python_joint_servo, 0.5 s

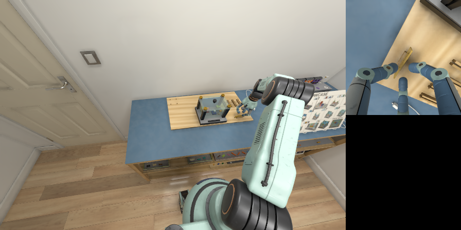R joints 37 61 62 3 54 -39, 514 -397 70, 0 0 -100, 100 1 0, 24, tips 0 -20 147, 17 10 147, -18 9 146. Torso joints 321. Base. Head -7 53. Camera 41 200 764, 60 -8 -80, -13 -99 0
arm.servo_j([0.650, 1.072, 1.081, 0.053, 0.940, -0.686])
arm.gripper.move(0.024)
arm.move_thumb(0.000, -0.020, 0.147)
arm.move_index(0.017, 0.010, 0.147)
arm.move_middle(-0.018, 0.009, 0.146)
torso.move(0.321)
base.move(0.000, 0.000, 0.000)
head.move(-0.130, 0.925)

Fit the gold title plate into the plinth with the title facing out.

arm.servo_j([0.649, 1.115, 1.071, 0.054, 0.906, -0.686])
arm.move_middle(-0.018, 0.010, 0.146)
